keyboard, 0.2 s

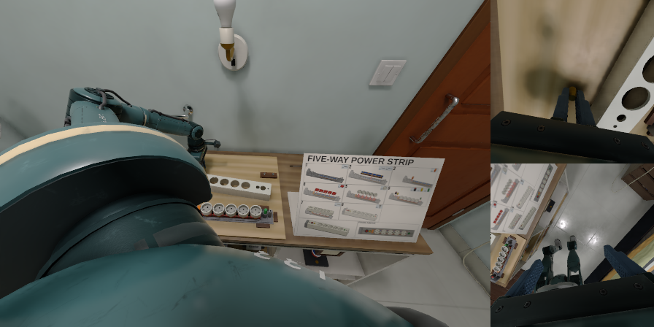R 381 165 4, 0 100 0, 68 0 -73, 110. L -203 564 543, 0 100 0, -6 0 -100, 13. Base. Head 47 45. Camera 602, 0 70 71, 100 0 0

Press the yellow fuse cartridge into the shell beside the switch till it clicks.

L> x13
